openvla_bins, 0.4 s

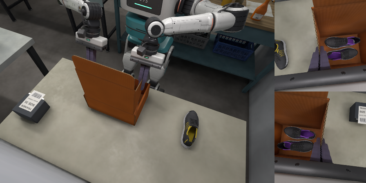R -222 -106 767, -19 78 59, -91 -36 19, 2. L 17 -23 720, -17 79 58, -94 -31 15, 2. Base. Camera 835, 4 -55 -83

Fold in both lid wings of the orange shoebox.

132 125 152 86 113 138 0 133 125 151 86 113 136 0 128 128 128
